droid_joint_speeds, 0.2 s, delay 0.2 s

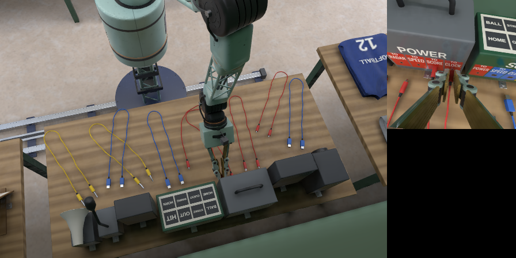R joints 72 62 124 16 -45 3, 212 -776 64, 0 -64 -77, -100 0 0, 11. Torso joints 286. Base. Camera -7 -1044 1302, 12 37 -92, 97 -25 2

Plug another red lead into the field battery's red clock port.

[0.01, 0.00, -0.02, 0.00, 0.02, -0.01, 1.00, 0.000, 0.000, 0.000, 0.00]
